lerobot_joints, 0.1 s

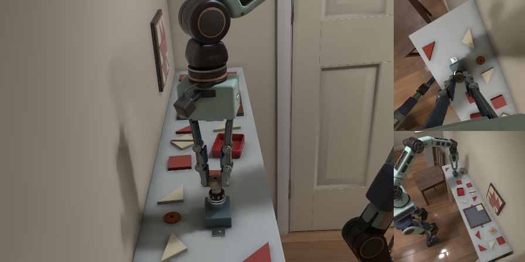R joints -13 51 -8 67 8 62 123, 651 90 101, 1 1 -100, 87 -50 0, 24. Torso joints 385. Base. Camera 840 725 518, -22 -87 -44, -95 29 -8
{"j1.pos": -12.6, "j2.pos": 50.7, "j3.pos": -8.5, "j4.pos": 67.1, "j5.pos": 8.1, "j6.pos": 62.3, "j7.pos": 123.4, "grip.pos": 18, "t1.pos": 384.5, "forward.pos": 0.0, "left.pos": 0.0, "turn_left.pos": 0.0}

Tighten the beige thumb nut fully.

{"j1.pos": -14.6, "j2.pos": 51.1, "j3.pos": -12.3, "j4.pos": 67.2, "j5.pos": 10.9, "j6.pos": 62.5, "j7.pos": 137.6, "grip.pos": 28, "t1.pos": 384.4, "forward.pos": -0.1, "left.pos": 0.1, "turn_left.pos": 0.0}
